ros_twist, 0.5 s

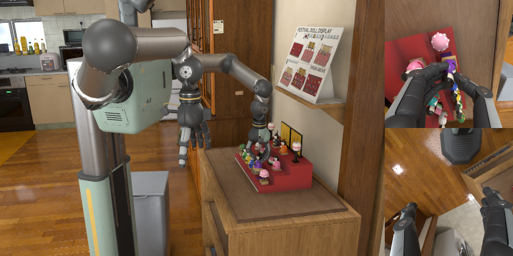R 338 -187 369, 0 0 -100, 0 100 0, 126, tips 0 -75 145, 23 74 147, 0 74 147, -23 74 147. L 428 366 139, -2 6 -100, -98 -21 0, 16, tips 0 16 145, 23 -9 146, 0 -18 147, -23 -10 146. Base. Camera 674 -1021 727, -35 88 -30, 93 36 -4

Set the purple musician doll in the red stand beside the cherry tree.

right_twist: {linear: {x: -0.001, y: 0.001, z: 0.001}, angular: {x: 0.00, y: 0.00, z: 0.00}}
right_gripper: {position: 0.126}
right_thumb: {thumb_x: 0.000, thumb_y: 0.000, thumb_z: 0.000}
right_index: {index_x: 0.000, index_y: 0.000, index_z: 0.000}
right_middle: {middle_x: 0.000, middle_y: 0.000, middle_z: 0.000}
right_ring: {ring_x: 0.000, ring_y: 0.000, ring_z: 0.000}
left_twist: {linear: {x: 0.016, y: 0.004, z: -0.037}, angular: {x: -0.01, y: 0.01, z: 0.01}}
left_gripper: {position: 0.001}
left_thumb: {thumb_x: 0.000, thumb_y: 0.000, thumb_z: 0.000}
left_index: {index_x: 0.000, index_y: 0.000, index_z: 0.000}
left_middle: {middle_x: 0.000, middle_y: 0.000, middle_z: 0.000}
left_ring: {ring_x: 0.000, ring_y: 0.000, ring_z: 0.000}
cmd_vel: {linear: {x: 0.000, y: 0.000}, angular: {z: 0.000}}
